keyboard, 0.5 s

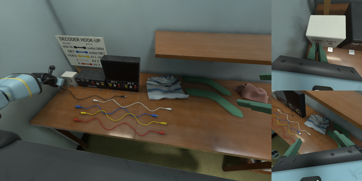R 352 198 190, -29 60 75, 75 -34 57, 110. L -575 500 566, -10 72 69, 95 27 -15, 11. Base. Head 9 47. Camera 564, 0 73 68, 100 0 0

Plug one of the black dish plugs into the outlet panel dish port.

L> d1 w6 x11
